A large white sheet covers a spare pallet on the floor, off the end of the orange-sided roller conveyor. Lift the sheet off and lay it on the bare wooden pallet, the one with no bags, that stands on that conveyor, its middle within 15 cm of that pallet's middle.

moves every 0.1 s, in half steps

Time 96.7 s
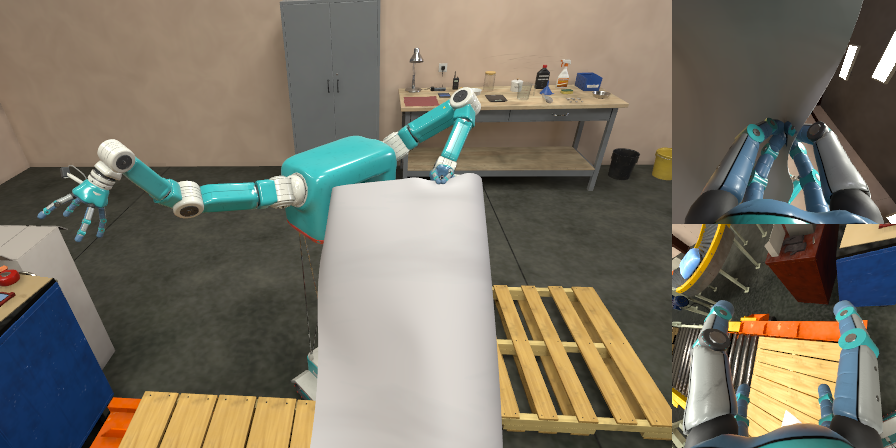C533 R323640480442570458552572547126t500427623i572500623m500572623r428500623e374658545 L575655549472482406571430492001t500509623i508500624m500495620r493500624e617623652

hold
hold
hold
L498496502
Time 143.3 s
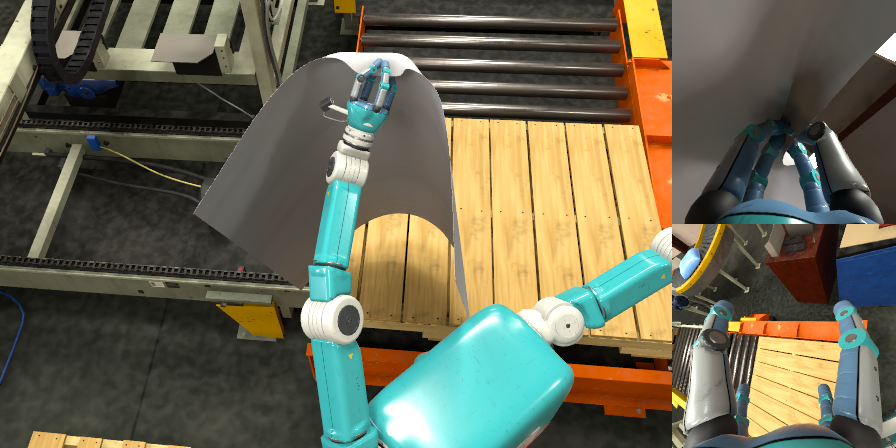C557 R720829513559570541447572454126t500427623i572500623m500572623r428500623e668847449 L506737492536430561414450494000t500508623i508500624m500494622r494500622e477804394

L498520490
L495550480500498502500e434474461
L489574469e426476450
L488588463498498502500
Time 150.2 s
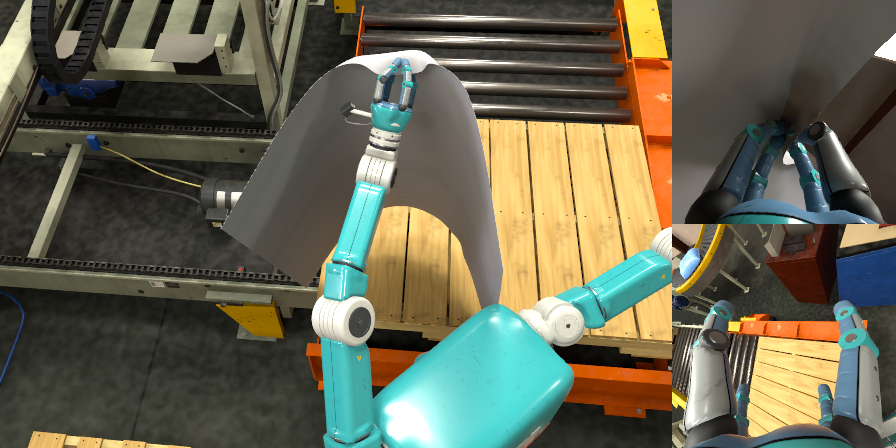C557 R720829513559570541447572454126t500427623i572500623m500572623r428500623e668847449 L515737493526429566416450480000t500508623i508500624m500495622r494500623e482802393

hold
hold
hold
hold
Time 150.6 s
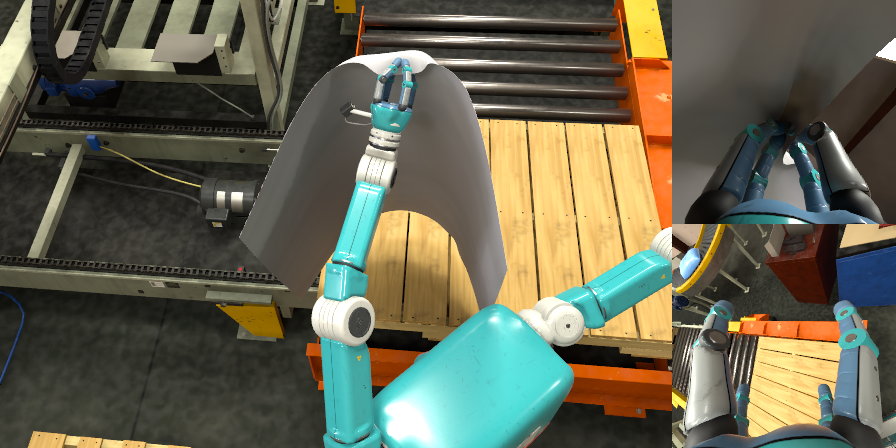C557 R720829513559570541447572454126t500427623i572500623m500572623r428500623e668847449 L515737493526429566416450480000t500508623i508500624m500495622r494500623e482802393

hold
hold
hold
hold
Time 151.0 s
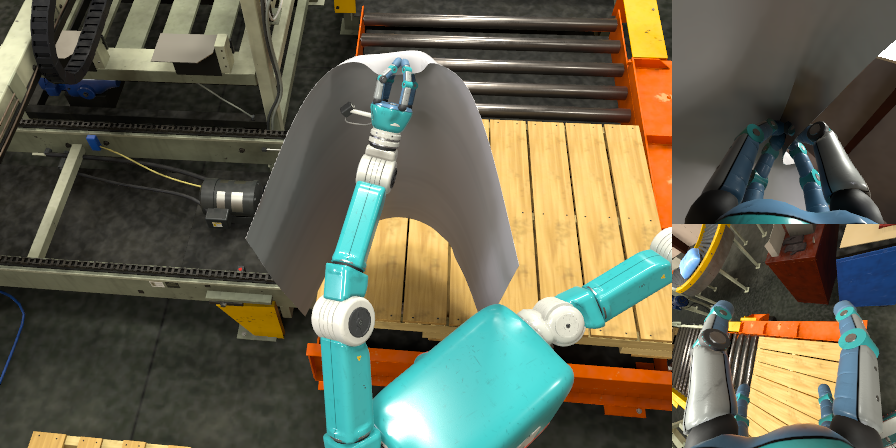C557 R720829513559570541447572454126t500427623i572500623m500572623r428500623e668847449 L515737493526429566416450480000t500508623i508500624m500495622r494500623e482802393

hold
hold
hold
hold
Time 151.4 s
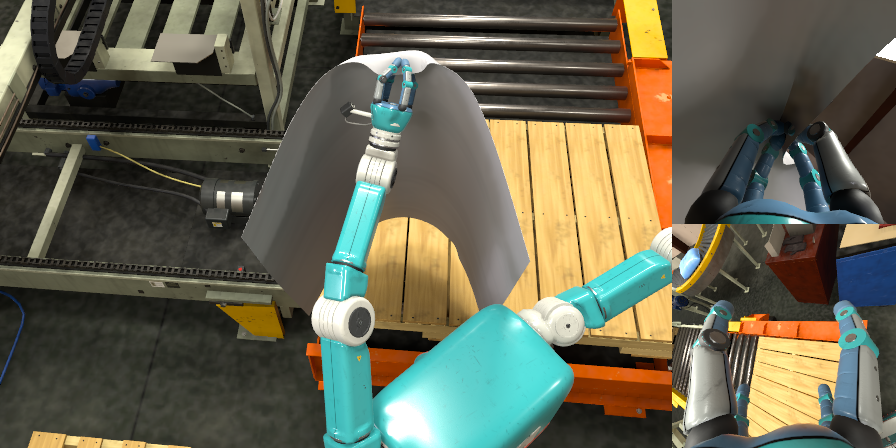C557 R720829513559570541447572454126t500427623i572500623m500572623r428500623e668847449 L515737493526429566416450480000t500508623i508500624m500495622r494500623e482802393

hold
hold
hold
hold
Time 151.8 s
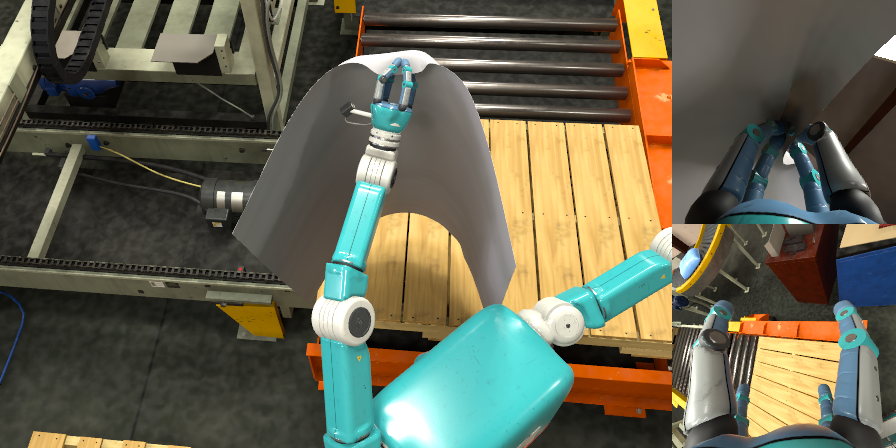C557 R720829513559570541447572454126t500427623i572500623m500572623r428500623e668847449 L515737493526429566416450480000t500508623i508500624m500495622r494500623e482802393

hold
hold
hold
hold
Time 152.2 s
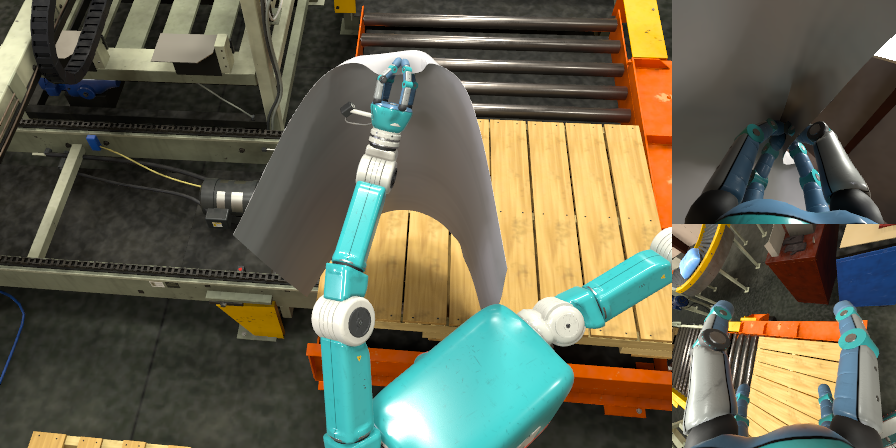C557 R720829513559570541447572454126t500427623i572500623m500572623r428500623e668847449 L515737493526429566416450480000t500508623i508500624m500495622r494500623e482802393

hold
hold
hold
hold
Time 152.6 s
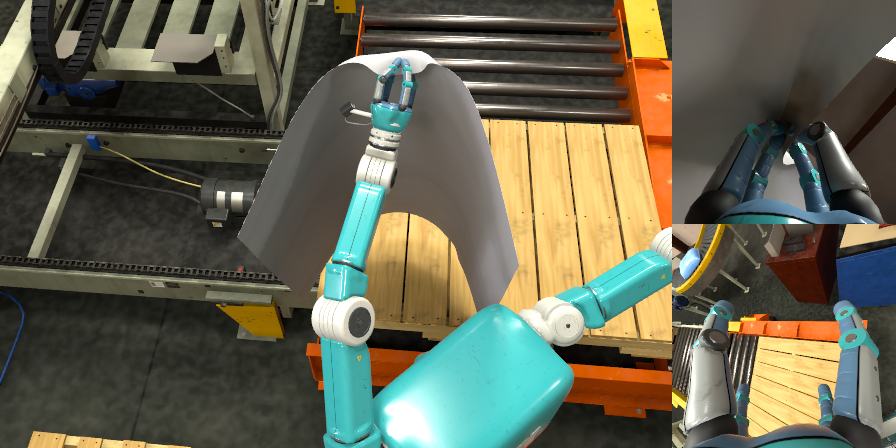C557 R720829513559570541447572454126t500427623i572500623m500572623r428500623e668847449 L515737493526429566416450480000t500508623i508500624m500495622r494500623e482802393

hold
hold
hold
hold
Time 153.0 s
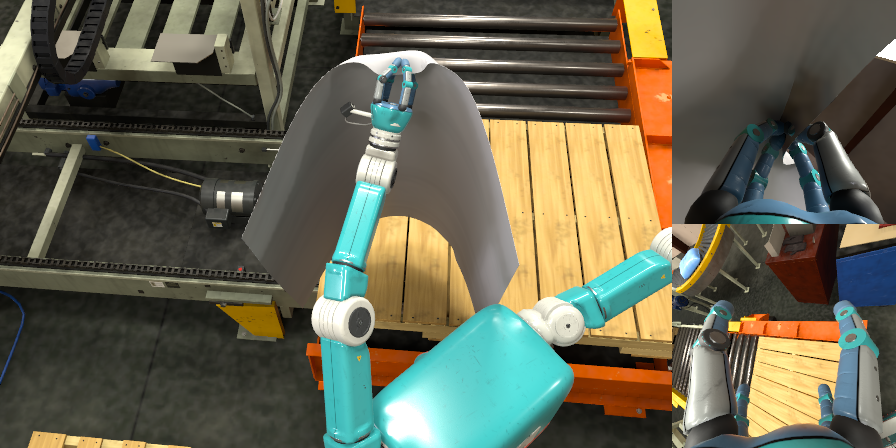C557 R720829513559570541447572454126t500427623i572500623m500572623r428500623e668847449 L515737493526429566416450480000t500508623i508500624m500495622r494500623e482802393

hold
hold
hold
hold
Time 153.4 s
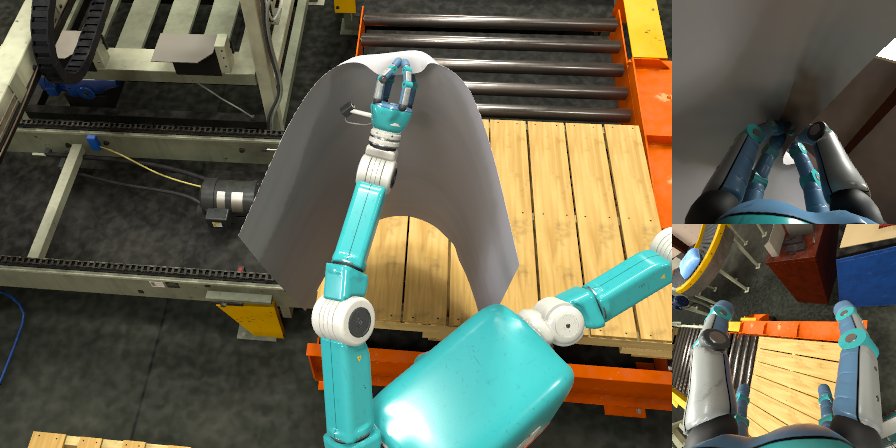C557 R720829513559570541447572454126t500427623i572500623m500572623r428500623e668847449 L515737493526429566416450480000t500508623i508500624m500495622r494500623e482802393

hold
hold
hold
hold
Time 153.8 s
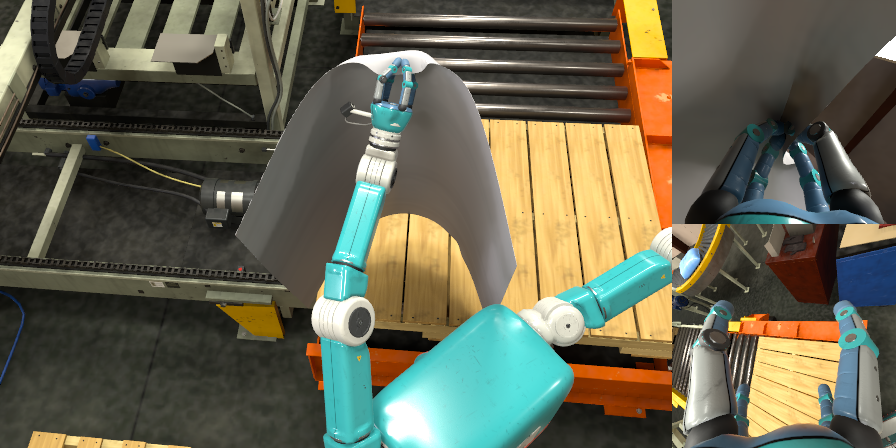C557 R720829513559570541447572454126t500427623i572500623m500572623r428500623e668847449 L515737493526429566416450480000t500508623i508500624m500495622r494500623e482802393

hold
hold
hold
hold
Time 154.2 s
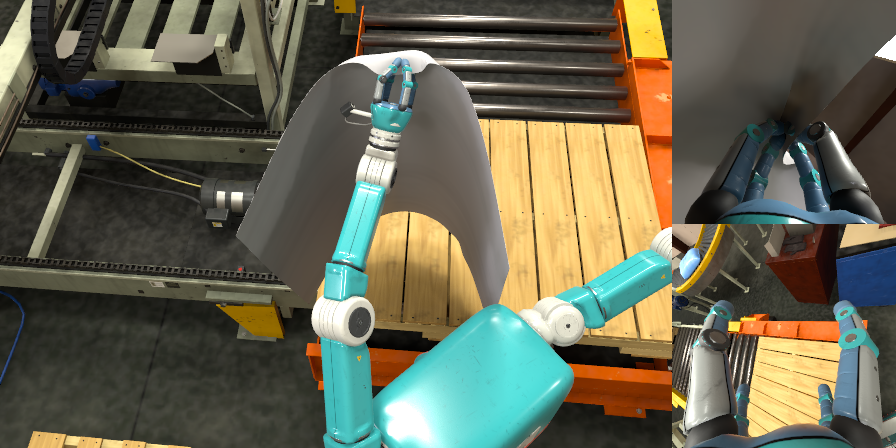C557 R720829513559570541447572454126t500427623i572500623m500572623r428500623e668847449 L515737493526429566416450480000t500508623i508500624m500495622r494500623e482802393

hold
hold
hold
hold
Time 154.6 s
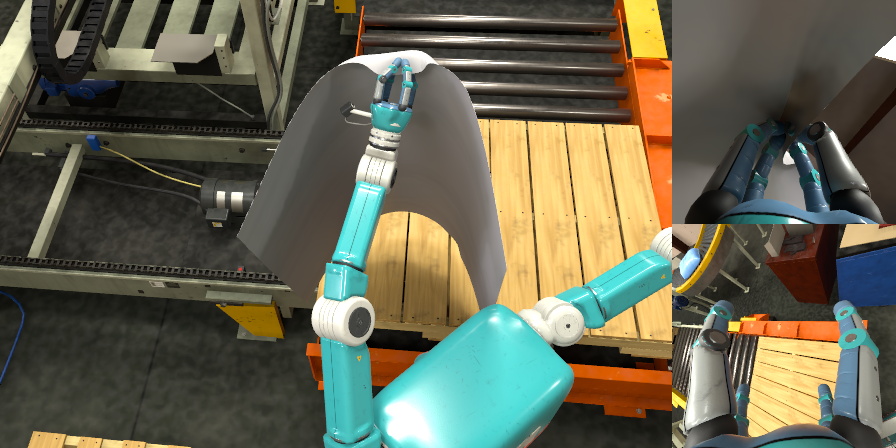C557 R720829513559570541447572454126t500427623i572500623m500572623r428500623e668847449 L515737493526429566416450480000t500508623i508500624m500495622r494500623e482802393

hold
hold
hold
hold
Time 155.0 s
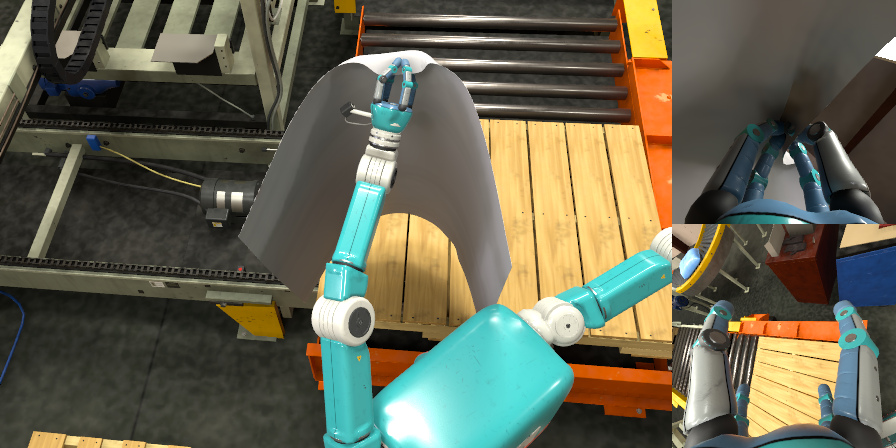C557 R720829513559570541447572454126t500427623i572500623m500572623r428500623e668847449 L515737493526429566416450480000t500508623i508500624m500495622r494500623e482802393

hold
hold
hold
hold
